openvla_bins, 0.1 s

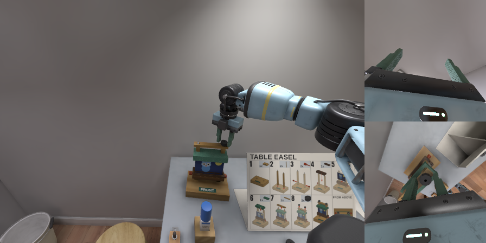R 179 85 656, 0 89 46, 74 31 -59, 40. L -482 -241 200, -4 -43 90, -75 61 26, 110. Base. Camera 656, 0 -89 -46

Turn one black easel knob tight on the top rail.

128 128 128 128 90 109 92 128 128 128 128 128 128 255 128 128 128
